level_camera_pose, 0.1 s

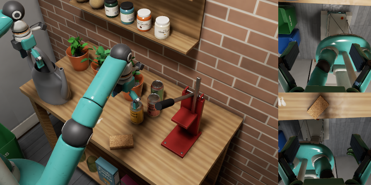R -75 834 748, 0 100 0, 79 0 -62, 96. L -452 759 906, 0 100 0, 79 0 -62, 96. Camera 2030, -2 72 69, 100 2 0
R481709437500600500579500438096 L387690476500600500579500438096

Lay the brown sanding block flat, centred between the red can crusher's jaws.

L387690477
